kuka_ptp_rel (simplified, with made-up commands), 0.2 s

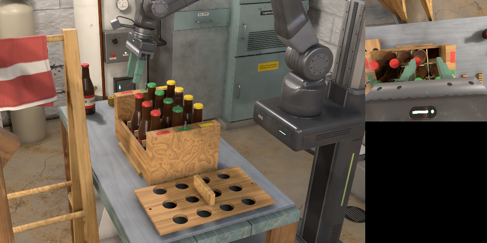R joints 5 36 77 2 53 -6, 628 -110 263, 24 0 -97, 0 -100 0, 48. Torso joints 528. Base. Camera 1049 1099 741, -39 -81 -44, -90 43 3

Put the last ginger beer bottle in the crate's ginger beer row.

PTP_REL {A1 4.61, A2 2.09, A3 -4.18, A4 1.27, A5 2.26, A6 -5.14}
